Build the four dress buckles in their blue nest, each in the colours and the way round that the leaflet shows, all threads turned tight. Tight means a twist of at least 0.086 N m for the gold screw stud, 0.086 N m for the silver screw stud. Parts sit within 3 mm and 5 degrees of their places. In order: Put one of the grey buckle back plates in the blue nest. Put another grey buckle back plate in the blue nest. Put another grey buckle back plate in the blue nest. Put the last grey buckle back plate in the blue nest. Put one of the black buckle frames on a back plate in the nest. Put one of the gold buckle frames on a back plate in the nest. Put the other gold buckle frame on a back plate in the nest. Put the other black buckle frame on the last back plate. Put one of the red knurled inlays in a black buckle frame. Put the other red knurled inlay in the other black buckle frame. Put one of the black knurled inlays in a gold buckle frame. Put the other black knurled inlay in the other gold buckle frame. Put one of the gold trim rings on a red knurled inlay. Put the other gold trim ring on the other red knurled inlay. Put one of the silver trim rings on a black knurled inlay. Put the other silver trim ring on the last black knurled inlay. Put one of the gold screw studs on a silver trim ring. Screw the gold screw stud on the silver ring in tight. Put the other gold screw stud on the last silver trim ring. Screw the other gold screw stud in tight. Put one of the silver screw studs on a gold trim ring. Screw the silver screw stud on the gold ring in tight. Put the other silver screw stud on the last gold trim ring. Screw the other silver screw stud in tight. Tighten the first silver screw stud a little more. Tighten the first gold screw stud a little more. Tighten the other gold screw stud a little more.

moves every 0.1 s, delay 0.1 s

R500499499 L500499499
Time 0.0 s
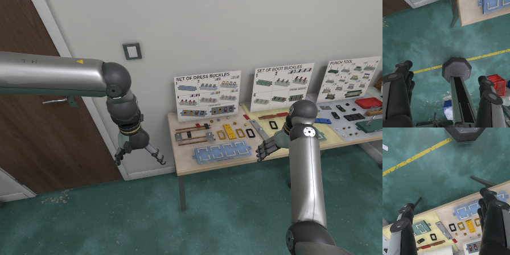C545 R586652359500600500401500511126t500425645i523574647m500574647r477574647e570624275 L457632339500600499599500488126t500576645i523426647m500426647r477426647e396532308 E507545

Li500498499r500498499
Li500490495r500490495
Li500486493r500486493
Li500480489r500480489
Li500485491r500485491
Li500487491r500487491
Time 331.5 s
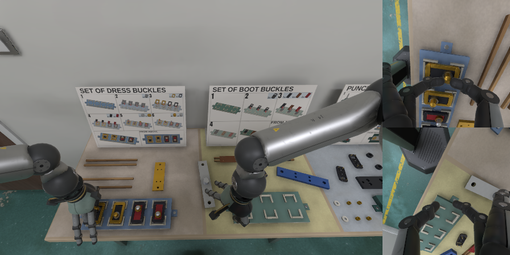C549 R534660296500600500441500581025t500478645i523597634m500521647r477600631e597557315 L416671299500600500491500600009t500516630i523398629m500490631r477397629e363559265 E497549

L500499499500529501500t500484489i500506505m500521484r500506505
L500499499500536500500i500506505r500506505e501497502
L500499499500539500500t500484489i500506505m500523484r500506505
L500499499500539500500i500507505r500506505
L500499500500540500500i500507504r500507505
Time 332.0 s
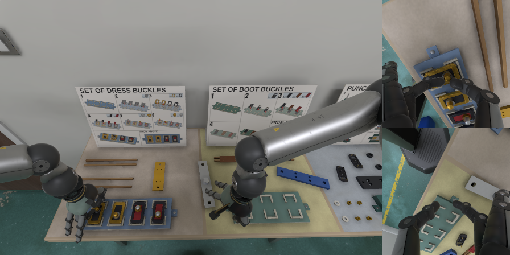C549 R534660296500600500441500581025t500478645i523597634m500521647r477600631e597557314 L416671299500600500549500587008t500515630i523406636m500489631r477405636e363558266 E497549

L500499500500540501500i500507504e502496505
L500499500500539501500i500507504
L500500500500538500500i500507504r500502501e500503499
L500500500500533500500i500507504r500502501
L500499499500526500500i500506503r500502501
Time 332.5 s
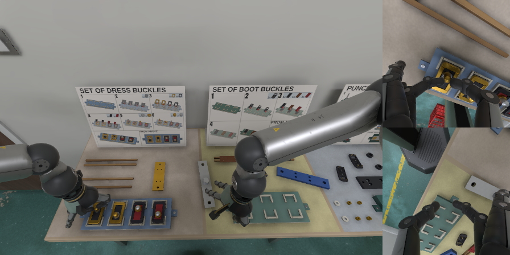C549 R533660296500600500441500581025t500478645i523597634m500521647r477600631e597557315 L416671299500600500594500533008t500515630i523417642m500489631r477412641e363558266 E497549

L501499499500515500500i500505502r500503502
hold
hold
L501500499500507501500
L501500499500514501500
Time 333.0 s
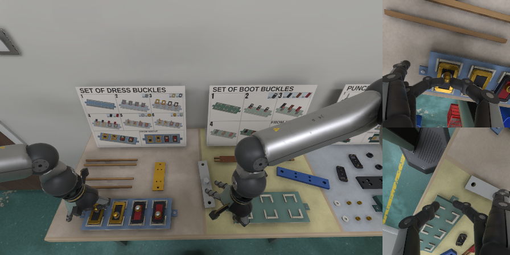C549 R534660296500600500441500581025t500478645i523597634m500521647r477600631e597557315 L416671299500600500599500515008t500515630i523423645m500489631r477415643e363558266 E497549

L501499500500517500500
L501499500500516500500m500523483r500499499
L501499500500510500500
hold
Lr500502501
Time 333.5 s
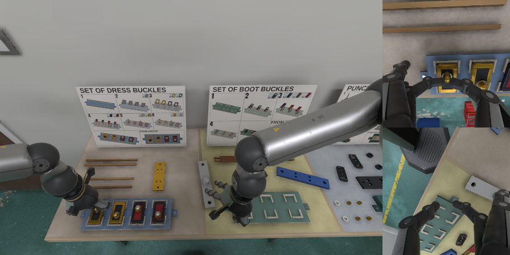C549 R534660296500600500441500581025t500478645i523597634m500521647r477600631e597557315 L416671300500600500600500491008t500515630i523423645m500489631r477415642e363558266 E497549

hold
Lt500487492m500518488
L501500499501502500500t500496498m500507497r500499500
L501499499501503500500t500501500m500500501r500498499
L501498499500502500500m500499500
L501498499t500502500
Lm500498500
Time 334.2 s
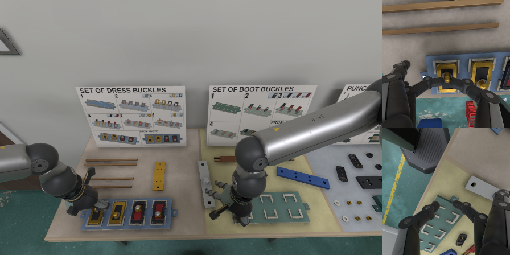C549 R534660296500600500441500581025t500478645i523597634m500521647r477600631e597557315 L416671300501600500599500489009t500516630i523423645m500489631r477415642e363558266 E497549

L500496499t500503500i500490495m500495500r500493496
L499485499t500506499i500483491m500493499r500490493
L495474499500498500500t500508500i500484491m500490499r500488491
L478469500500491500500t500510499i500486490m500489499r500492493
L460470500500484500500t500510501i500490492m500490500r500491493
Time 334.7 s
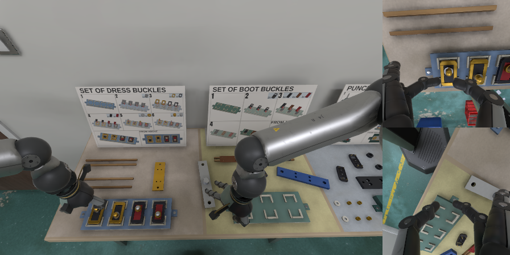C549 R534660296500600500441500581025t500478645i523597634m500521647r477600631e597557314 L413663300500600500600500491024t500522629i523407637m500480630r477407637e362556262 E497549

L447475500500480500500t500507500r500493494
L441480501500477500500i500496496r500494495
L441483502499477500500t500501499i500498498
L445484502499478501500i500498499r500496496
L457487501500483501500r500497497
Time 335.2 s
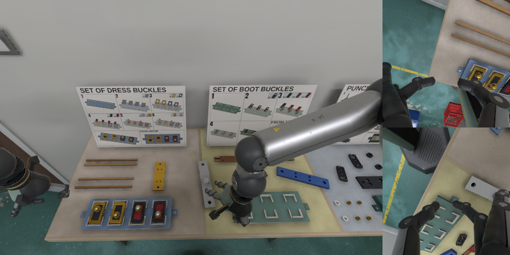C549 R534660296500600500441500581025t500478645i523597634m500521647r477600631e598557315 L384652301501600500595499530040t500530629i523398629m500473630r477400632e356554240 E497549

L472491500500489501500r500497497
L486495500500494501500t500500501r500497498
hold
Lr500497497
L501499499
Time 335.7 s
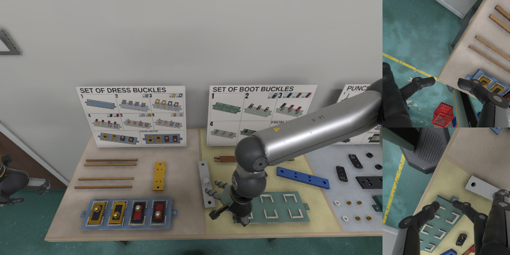C549 R534660296500600500441500581025t500478645i523597634m500521647r477600631e598557315 L373649302500600500590500544040t500530629i523397629m500472631r477399630e355554234 E497549

L501499499500500500500r500499499
hold
L501499499
hold
hold
